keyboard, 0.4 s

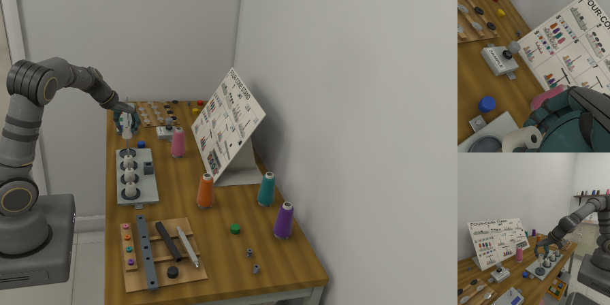R -282 668 1228, 1 100 -1, 89 -1 45, 21, tips 13 22 104, 18 56 105, 3 57 105. Base. Camera 780, 5 51 86, 100 -10 0

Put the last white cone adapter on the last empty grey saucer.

> d1 f13 x15 thumb -1 1 0
